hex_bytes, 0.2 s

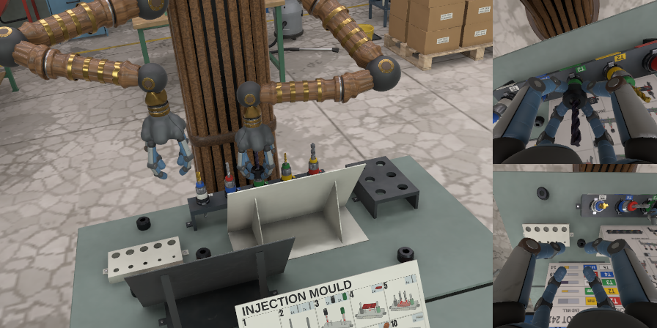R -297 757 1233, 1 100 0, 86 -1 -52, 58, tips 0 -39 179, 39 0 179, 0 39 179, -39 0 179. L -50 902 1396, 0 100 0, 75 0 66, 42, tips 0 32 178, 31 0 178, 0 -30 178, -30 -1 177. Base. Camera 1884, -5 53 85, 100 10 0

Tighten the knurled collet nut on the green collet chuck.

800800800800800800B4A8008008008008008008008008008008008008037FE7FF807802C52DC8800800800800800800800800800800800800800800800
